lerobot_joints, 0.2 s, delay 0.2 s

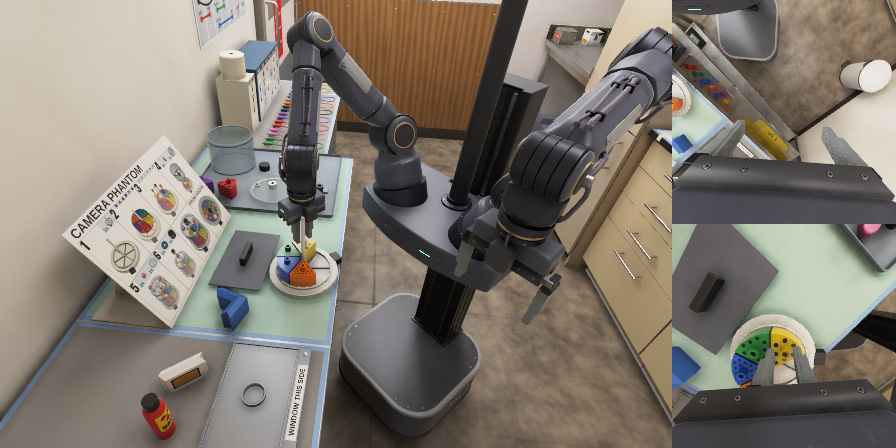R joints 14 34 29 114 -49 51 -41, 412 -163 93, 0 0 -100, -100 3 0, 26. L joints -17 5 -23 94 -18 80 -3, 397 323 307, 0 0 -100, 0 100 0, 110. Torso joints 575. Base. Camera 854 459 758, -52 -58 -63, -76 64 4
{"right_j1.pos": 14.5, "right_j2.pos": 34.5, "right_j3.pos": 29.2, "right_j4.pos": 113.8, "right_j5.pos": -48.6, "right_j6.pos": 51.3, "right_j7.pos": -40.9, "right_grip.pos": 23, "left_j1.pos": -17.4, "left_j2.pos": 5.0, "left_j3.pos": -23.2, "left_j4.pos": 93.9, "left_j5.pos": -18.3, "left_j6.pos": 80.0, "left_j7.pos": -2.7, "left_grip.pos": 100, "t1.pos": 575.3, "forward.pos": 0.0, "left.pos": 0.0, "turn_left.pos": 0.0}

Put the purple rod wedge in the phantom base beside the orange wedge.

{"right_j1.pos": 20.1, "right_j2.pos": 28.8, "right_j3.pos": 27.9, "right_j4.pos": 114.0, "right_j5.pos": -44.2, "right_j6.pos": 51.5, "right_j7.pos": -41.1, "right_grip.pos": 34, "left_j1.pos": -17.4, "left_j2.pos": 5.0, "left_j3.pos": -23.2, "left_j4.pos": 93.9, "left_j5.pos": -18.3, "left_j6.pos": 80.0, "left_j7.pos": -2.7, "left_grip.pos": 100, "t1.pos": 575.3, "forward.pos": 0.0, "left.pos": 0.0, "turn_left.pos": 0.0}
